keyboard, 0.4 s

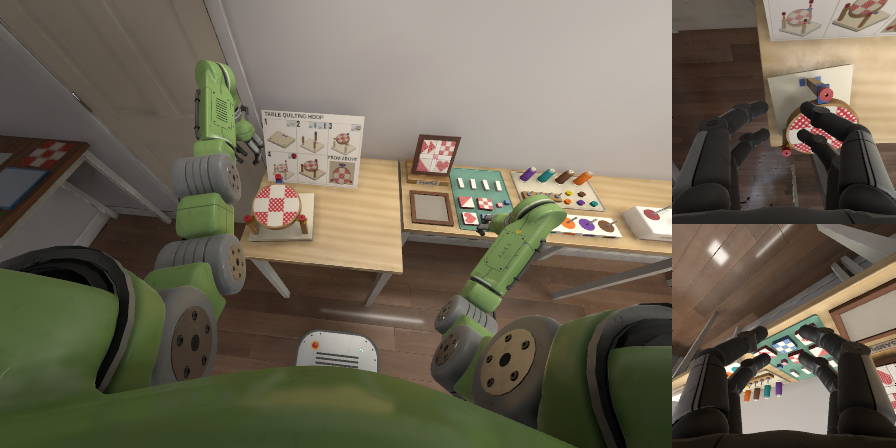R 534 670 360, 25 92 30, -77 0 64, 34, tips 18 -25 146, 18 25 146, -18 25 147, -18 -25 146. L -301 552 597, 0 100 1, 99 0 -17, 35, tips 19 25 147, 18 -25 147, -18 -25 146, -18 25 146. Base. Camera 1663, 0 86 51, 100 0 0

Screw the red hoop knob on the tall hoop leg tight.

esc
